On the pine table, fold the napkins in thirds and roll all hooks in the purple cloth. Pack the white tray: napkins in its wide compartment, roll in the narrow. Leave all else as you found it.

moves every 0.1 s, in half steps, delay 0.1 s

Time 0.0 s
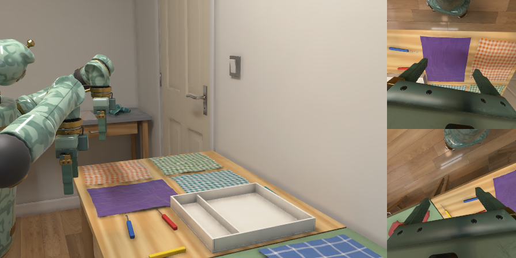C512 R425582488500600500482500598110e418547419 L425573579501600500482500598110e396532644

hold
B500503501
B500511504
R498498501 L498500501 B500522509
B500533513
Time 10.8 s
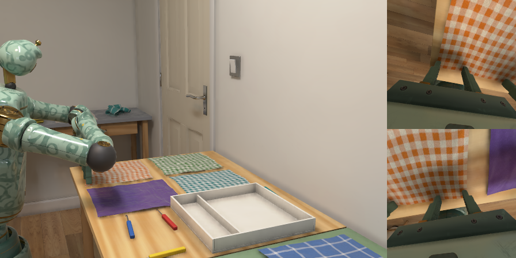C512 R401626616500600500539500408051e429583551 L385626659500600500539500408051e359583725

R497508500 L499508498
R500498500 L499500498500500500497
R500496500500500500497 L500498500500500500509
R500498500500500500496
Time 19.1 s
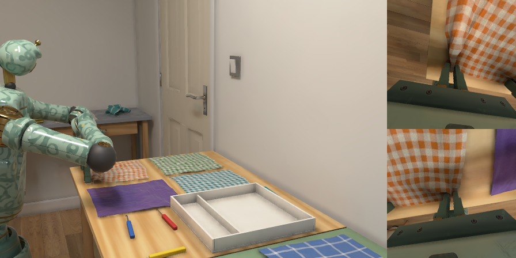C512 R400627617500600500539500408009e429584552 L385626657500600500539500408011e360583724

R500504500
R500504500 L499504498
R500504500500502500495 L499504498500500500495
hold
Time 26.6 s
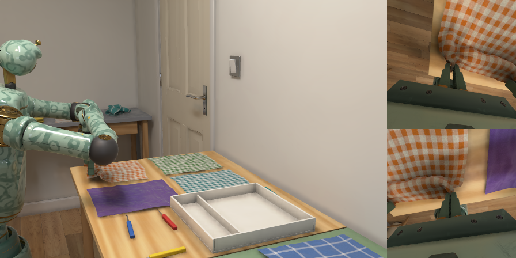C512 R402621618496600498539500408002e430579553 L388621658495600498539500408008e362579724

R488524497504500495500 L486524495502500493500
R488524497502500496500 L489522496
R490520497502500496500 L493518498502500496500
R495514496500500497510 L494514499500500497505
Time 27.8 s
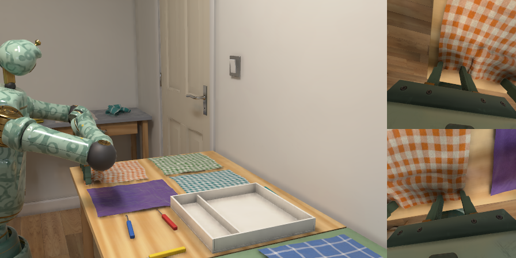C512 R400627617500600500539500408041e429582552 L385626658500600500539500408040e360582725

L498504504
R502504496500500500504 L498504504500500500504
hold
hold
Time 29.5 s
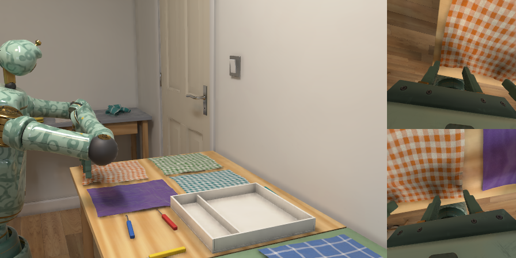C512 R401619615500600500541500409051e430577551 L385619659500600500537500407052e361577726

R504498492500468500500 L498496507500536500500
R504498492500466500500 L498496507500538500497
R504496492500466500500 L501498507500538500500
R504498492500466500495 L501498507500536500500e496494505
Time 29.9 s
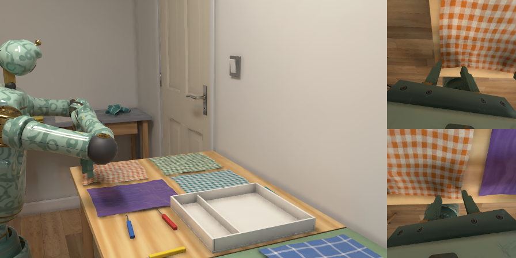C512 R402619614500600500561500421048e431575549 L385619660500600500512500401046e360574727

R502498493500466500500 L499498506500536500500
R502498493500466500500 L498498504500536500496
R502498493500466500500 L500498503500536500500
R502500496502466499497 L500498503500536500500
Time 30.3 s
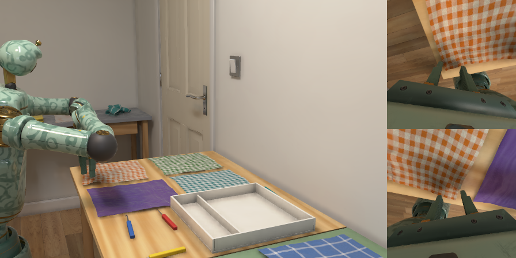C512 R402618612500600500579500439043e431573547 L385619661499600501485500401042e359572728

R500500497500466500500 L501500504499536498500
R500498497500466500500 L500500503499536498500
R500498497500468500500 L498500501500538500500
R499500498500468500500 L500500500500538500497
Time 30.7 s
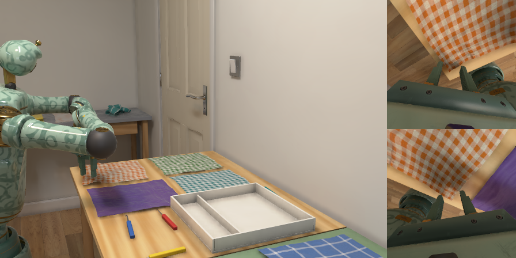C512 R403618612500600500592500460040e431570546 L385619662500600500459500409042e359569729

R499502498500466500500 L501500502500536500500
R500504500500466500497 L500502503500536500500
R500504500500466500500 L500504500500536500500
R499504498500468500500 L500504500500536500500
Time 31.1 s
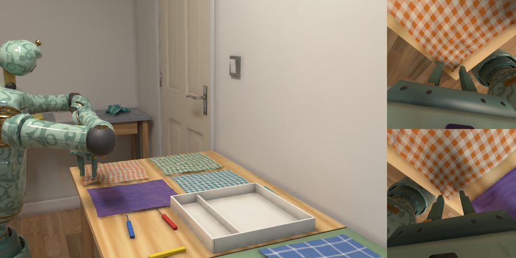C512 R403619612500600500599500484037e431569546 L385619662500600501435501424039e359567729

R499506498502468499500 L500506500500536500500
R499506498502466499500 L500506500500536500500
R500506500500466500500 L500508500500536500500
R500508500500466500500 L500508500498536501500
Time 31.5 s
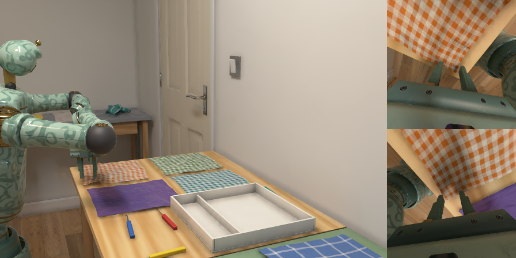C512 R403621612500600500600500509037e431567546 L385621662500600501417500444039e359565729

R497508500500468500500 L500508500497536500500
R497508500500470500500 L500508500499534498500
R499504498500480500500 L498504501500522500500
R500500500
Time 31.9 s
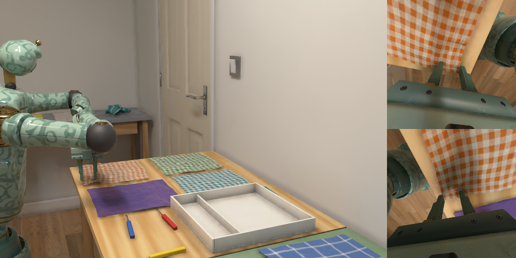C512 R403623612500600500595500531037e431567546 L385623663500600500406500466039e359564729

hold
hold
R500504500 L500504500
R500510500 L502508499
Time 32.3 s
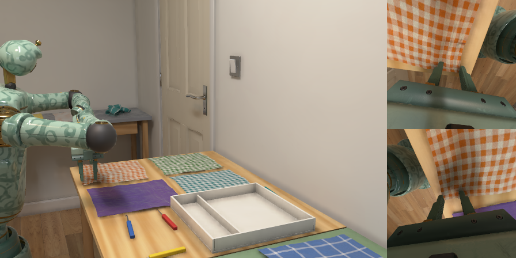C512 R403623612500600500595500533037e431567546 L385623663500600500406500467039e359564729

R500512503 L503510500
R500512503 L503510500
R500512500 L501510502499500498500
R500510500 L500510500
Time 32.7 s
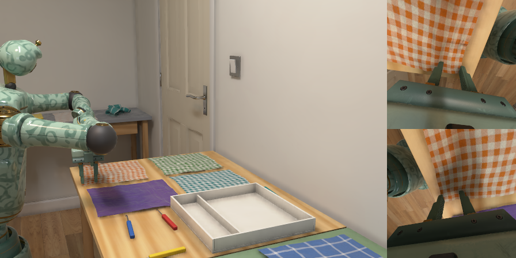C512 R403626612500600500595500533037e431568546 L386625663500600500406500467039e359566729

R501506502 L500506500500500497497
R498502501 L500500500502500499496
hold
hold
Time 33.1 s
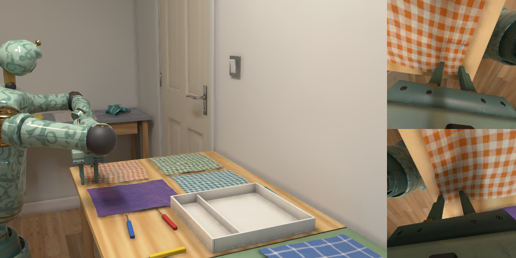C512 R403626612500600500595500532037e431569546 L386626663501600501406501467035e359566729

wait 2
L500500500500500500503
R500502500 L500502500
L499504498500500500497
R500504500 L499506498
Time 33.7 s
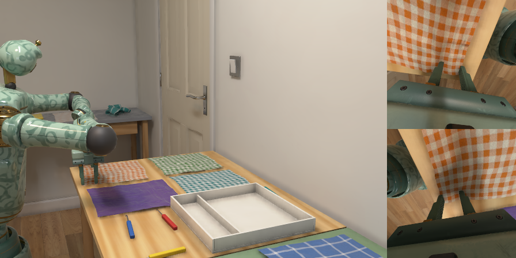C512 R403626612500600500595500533037e431569546 L386626663501600501406501467038e359566729

R500504500500500500497 L500506500500500500497
hold
R500504500500500500497 L501504502
hold
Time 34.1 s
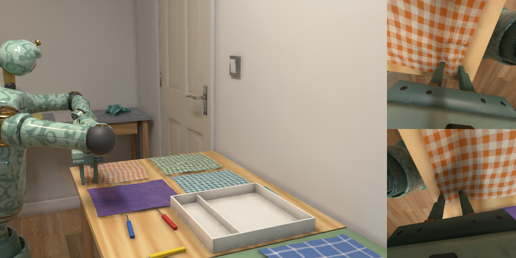C512 R403626612500600500595500533032e431569546 L386626663501600501406501467032e359566729

hold
hold
R500504500500500500497 L500504500500500500497
R503504500 L501504502
R503504500500500500497 L501504502500500500497
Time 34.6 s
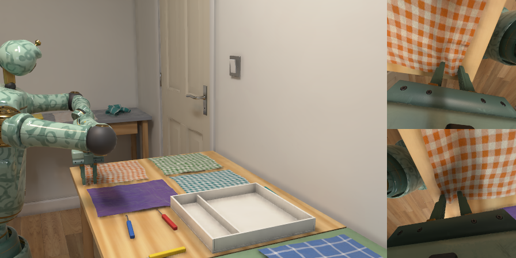C512 R403626612501600500595499533029e431569546 L386626663501600501406501467029e359566729

L501504502500500500497
hold
hold
R500504500500500500497 L500504500500500500497
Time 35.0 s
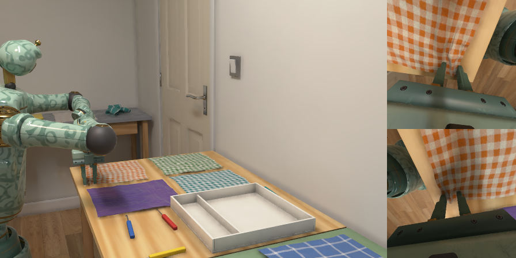C512 R403626612501600500595500533026e431569546 L387626663501600500405501467026e359566729

R501504502
R501504502500500500497 L501504502500500500497
hold
hold
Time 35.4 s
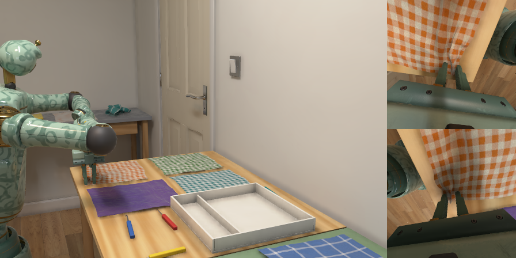C512 R404626612501600500595500533020e431569546 L387626663501600500405501468020e359566729

hold
R502504499500500500497 L500506500500500500497
hold
R502506499500500500497 L501504502500500500497
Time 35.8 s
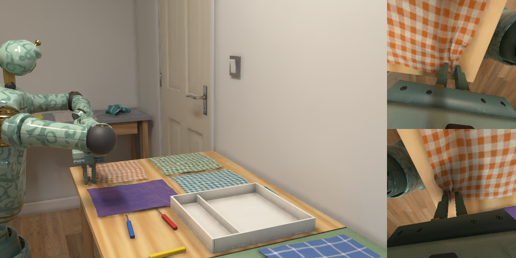C512 R404626612501600500594499533017e431569546 L387626663501600500405501468017e359566729

hold
R500504500
hold
R501504502500500500497 L500506500500500500497
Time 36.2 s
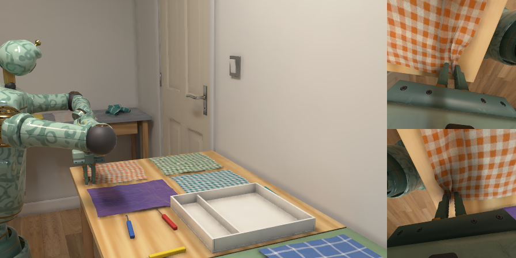C512 R404626612501600500594499533014e431569546 L387626663501600500405501468014e359566729

R503504500 L501504502
R503504500500500500497 L501504502500500500497
hold
R500504500500500500503 L500506500500498500503
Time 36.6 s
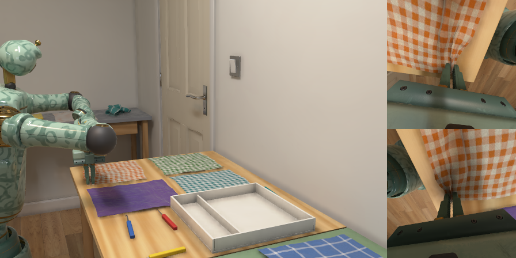C512 R404626613501600500594499533007e431569546 L387626663501600500405501468007e359566729

hold
R500506500500500500497 L500504500500500500497
R503504500
hold
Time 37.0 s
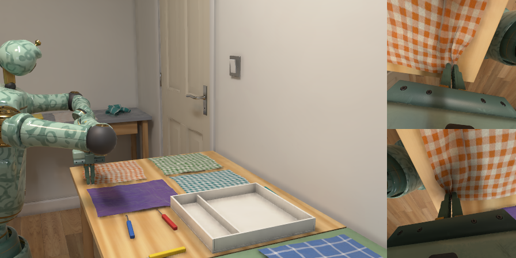C512 R404626613501600500594499533005e431569546 L387626663501600500405501467005e359566729

L501504502
R500506500500500500497 L501504502498500501497
R501504502 L503506500
hold
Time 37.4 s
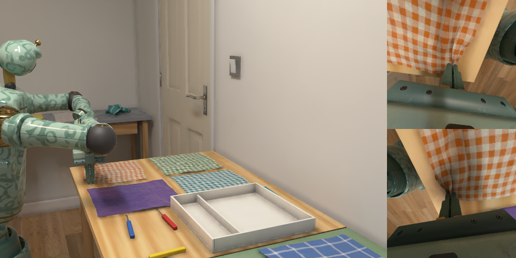C512 R404626613501600500594499533002e431568546 L387626663500600500405500467002e358566729

L501504502
hold
R502506499500500500507 L500504500500500500507
hold
hold
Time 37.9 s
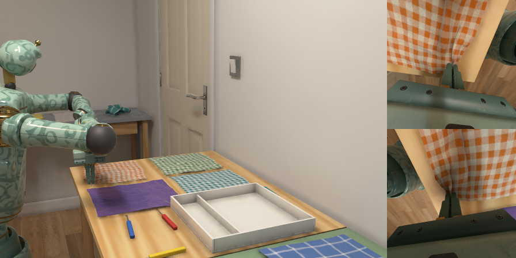C512 R404626613501600500594499533002e431568546 L388626664501600500405500467002e359566729

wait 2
R506492501498500504500 L504492502498500504500
R510480503496500511500 L508482504497500510500
R512474503494500512500 L511474504496500511500
R512474503494500512500 L511474504494500512500
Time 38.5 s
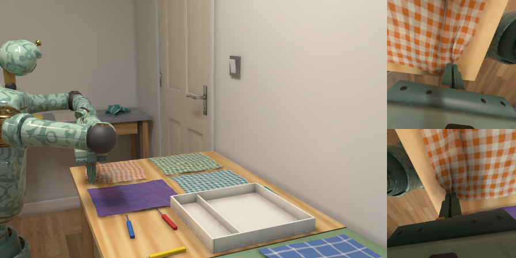C512 R406624613496600498594505533002e431567546 L389624664496600499406496468002e359565729

R512476503494500512500 L512476506495500514500
R512478503493502513500 L512480506494500515500
R512484503494500515500 L512484503494500515500
R512486503494500515500 L514488505494500515500
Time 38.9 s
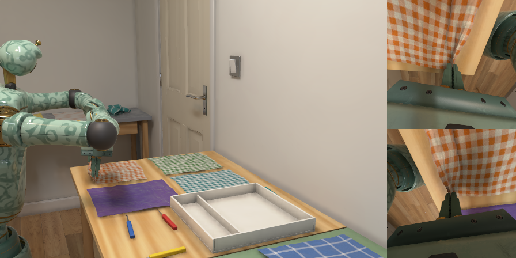C512 R409619614486599494594515532002e432564547 L391619665486599494407485468002e360562728

R514490505494500515500 L514490505494500515500
R515492506492500516500 L513492507492500516500
R516494505492500519500 L515494506492500519500
R516496505492500519500 L515494506492500519500
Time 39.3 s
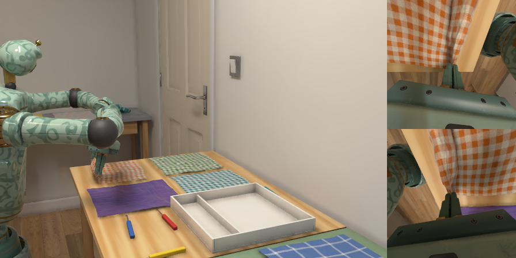C512 R412617615474596489591528531002e432563550 L394617667474596489409472469002e362562726

R516496505490500520500 L516496505492500519500
R516496505490500520500 L515496506492500519500
R516498505492500519500 L515498506493500521500
R515498503492500519500 L515498506492500519500
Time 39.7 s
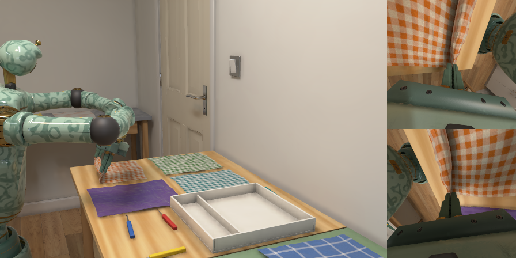C512 R416616616460590483585544529002e432563554 L398616668460590483414457471002e366562723

R514500505492500519500 L515500506492500519500
R514502505492500516500 L515502506493500518500
R512506503492500516500 L514506505493500518500
R512508503492500516500 L511508504492500516500
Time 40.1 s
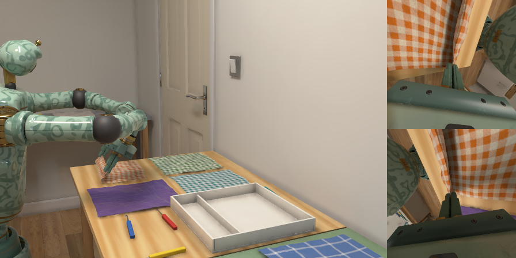C512 R419616617448583478579556526002e432563560 L402617669448583478421444474002e370562718

R511512504492500516500 L511512504494500515500
R511512504494500515500 L511512504494500515500
R512514503494500515500 L511514504494500515500
R510514503493500513500 L511514504495500514500
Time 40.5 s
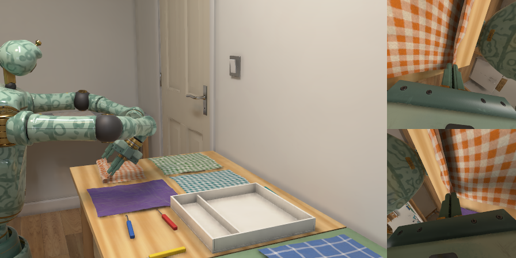C512 R422619618439575474571566523002e432564567 L404619670439575474429434477002e374564712

R505510504496500508500
L500502500500500503500
hold
hold
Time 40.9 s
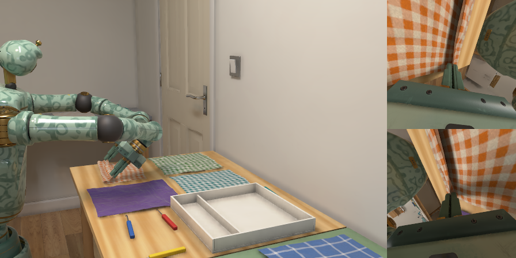C512 R423621619435571473568571521002e432565569 L405621671435571473432430479002e375565710

hold
hold
R499498498
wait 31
R499500498500500500510 L500500500500500500510
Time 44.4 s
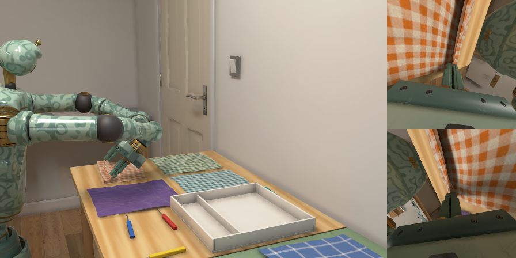C512 R423621618435571473568570521002e432565569 L405621671435571473432430479002e375565710

R499500498500500500508 L500498500500500500508
hold
hold
R498498501500500500508 L499498498500500500508
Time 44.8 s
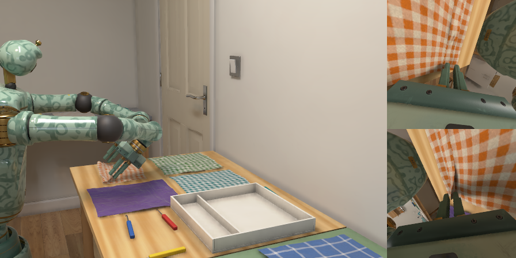C512 R423621618435571473568570521010e432565569 L405621671435571473432430479010e375565709

R500496500
R500496500500500500512 L500498500500500500506
R500496500 L500496500
R500496500500500500504 L500494500500500500504
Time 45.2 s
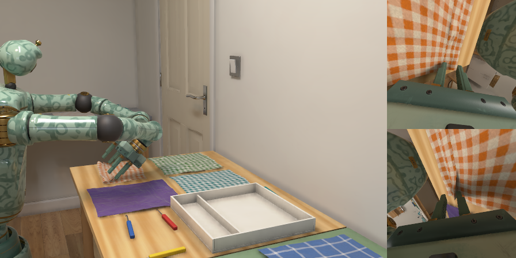C512 R423620618435571473568571521024e432565569 L406620671435571473432429479024e376564709

R503492500 L501492502
R505490504500500500504 L505490504499500498504
R512486506 L512488506
R516484508500500500503 L516484508500500500503
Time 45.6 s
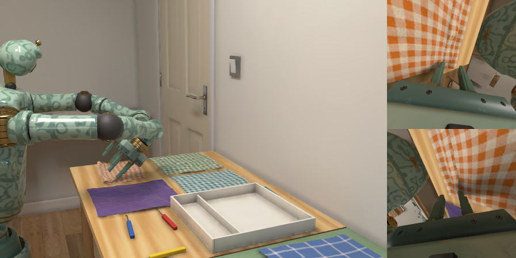C512 R425618619435571473568571521032e431563571 L407619671435571472432430479032e376563708

R521480507 L519480508
R522480508 L522480508
R523480510 L523480510
R520482510 L522480508
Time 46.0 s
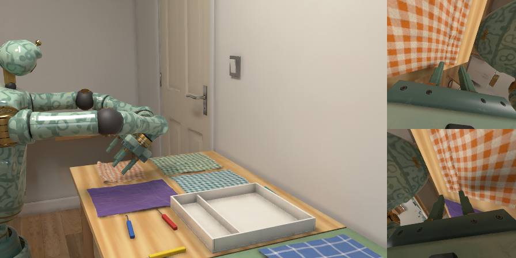C512 R429614621435571473568571521035e431560575 L412615673435571472432429479035e379560703

R519482508500498497500 L519482508500500497500
R518482507501498494500 L518484507504502495500
R516484508503500490500 L516484508504502492500
R516486508506500488500 L518484507506500488500
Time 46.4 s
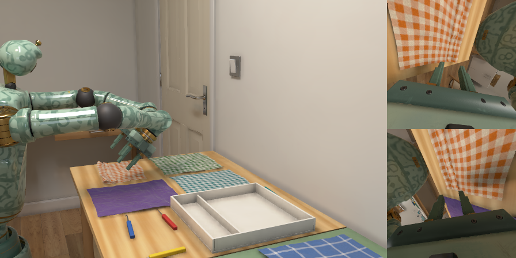C512 R434611623437573473570568522035e430557578 L416611675437573474430432478035e380558699

R516486508508500484500 L519484508508500484500
R516486508508500484500 L516486508507500482500
R511490504506500488500 L511490504505500486500
R504494502
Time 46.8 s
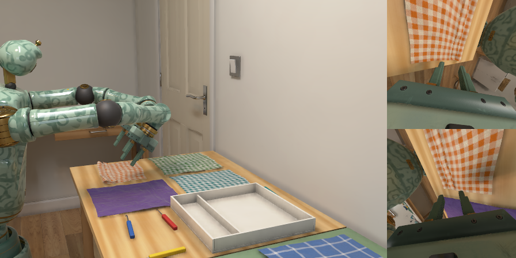C512 R437608624445580477576559525035e430554576 L419609676446581477423441475035e379554702

R500498500
hold
L497500500
R496504495504500489500 L496506498505500491500
R495510494510500474503 L494512495510500477503
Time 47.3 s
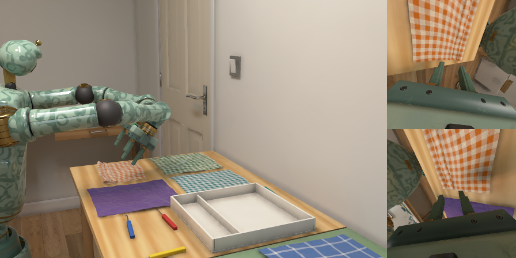C512 R437608624446581477577558525035e430554574 L420609677447582478422442475035e378554704

R494512495514500469500 L491512492512500470500
R494512495514500469500 L493512491513500467500
R494514495514500472500 L495514494512500470500
R496516495512500473500 L495514494509498473500
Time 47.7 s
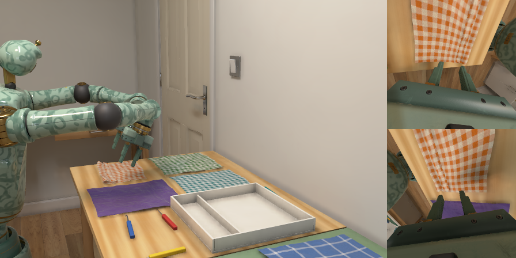C512 R436612623466593485588537530038e432555562 L418612675466593486412463471038e372554714

R495516496512502476500 L495514494509498475500
R495514496511502479500 L495516494510500477500
R495516496510500480500 L495518496510500480500
R496516498507500482500 L496518498507500482500
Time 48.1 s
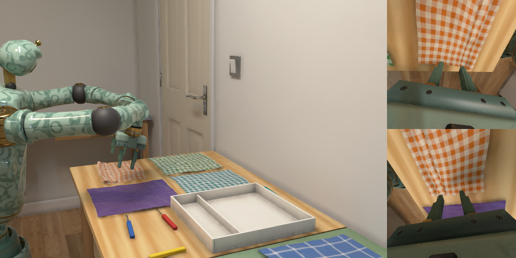C512 R435615622483598493593519532038e432558555 L418616674483598493407482468038e368556720

R496518498506500485500 L496516498506500485500
R498518497506500488500 L496516498506500488500
R498518497505500491500 L498518497504500489500
R497516500504500492500 L499518498503500490500
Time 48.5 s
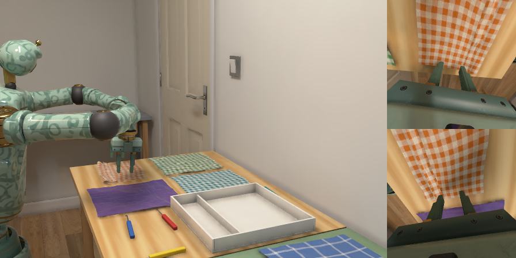C512 R435619622493600497594507532038e432560552 L417619674493600498406493467038e366558722

R497518500504500492500 L497518500502500493500
R497520500504500492500 L497520500502500493500
R499520498 L496520498504500495500
R499520498500500497500e499520496 L497520500
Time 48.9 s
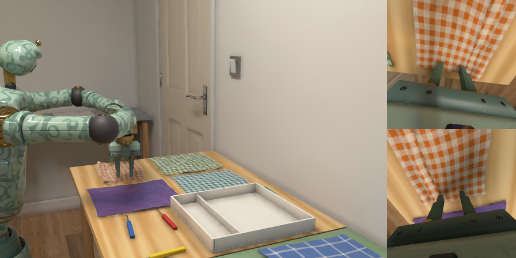C512 R434624622499600500595501532038e432562551 L417624673499600499405499467038e365560723

R499514498 L499512498
L500504500
hold
hold
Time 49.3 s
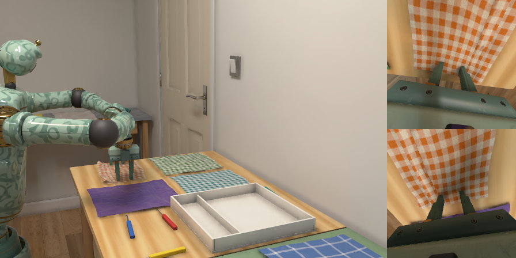C512 R434626622500600500595501532038e432564550 L417626673500600500405500467038e365561723

L500502500
R498502501
L497504500
R500504500
R500504500502500499497 L500504500500500500497
hold
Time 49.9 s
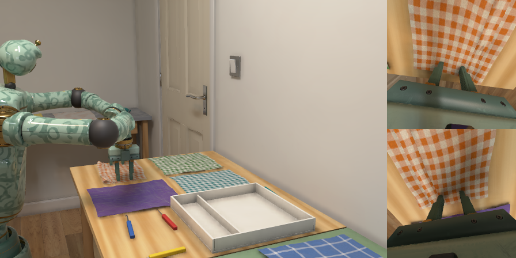C512 R434626622500600500595500532035e432565551 L417626673500600500405500467038e365561723

R500504500500500500497
L497506500
hold
L500504500
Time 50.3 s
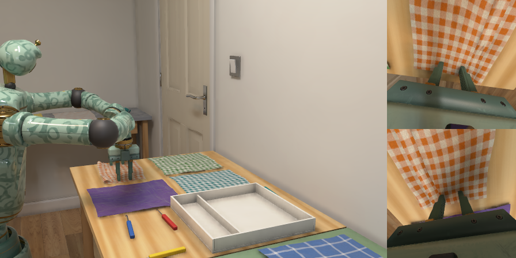C512 R434626622499600500595501532033e432565551 L417626673501600501405501467035e365561723

R500506500 L500504500498500501497
hold
R500504500
L497506500
R500504500502500499497 L497506500501500502497
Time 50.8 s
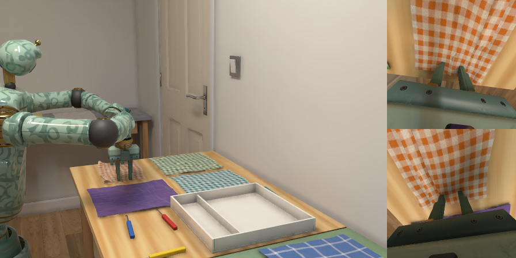C512 R434626622500600500595501532033e432565551 L417626673500600500405500467032e365561723

hold
R502504499500500500497 L500504500500500500497
L500504500498500501500
hold
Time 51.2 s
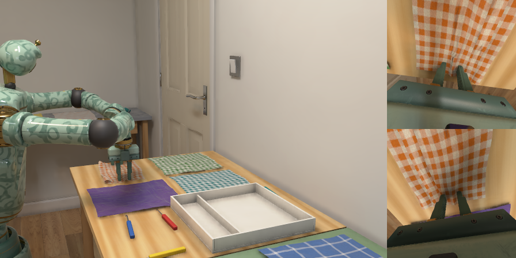C512 R434626622499600500595501532027e432565551 L417626674501600501405501467027e365561723

R500506500
R500504500502500499497 L497506500500500500497
hold
R500506500500500500497 L497506500500500500497
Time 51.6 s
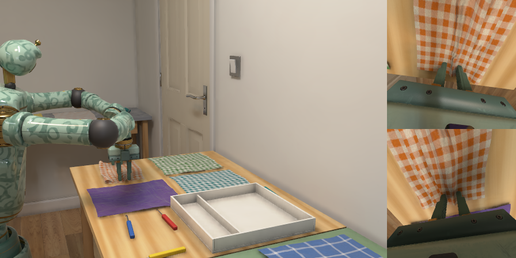C512 R434626622500600500595500532024e432565550 L417626673501600500405501467023e365561723

hold
R503504500 L500504500
hold
R500504500502500499497 L500506500500500503497
